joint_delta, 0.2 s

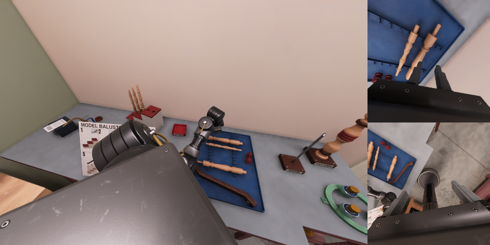R joints 139 14 -102 99 -84 47 173, 444 -107 565, 0 0 -100, 0 -100 0, 110. L joints 23 8 24 96 -14 -97 140, 580 472 151, 37 17 -91, 40 86 32, 32. Torso joints 938. Base. Head 60 42. Camera 92 73 758, 37 64 -67, 87 -50 0

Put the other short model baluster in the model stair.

R500500500500500500500500 L533513401419512509537500 B500500500
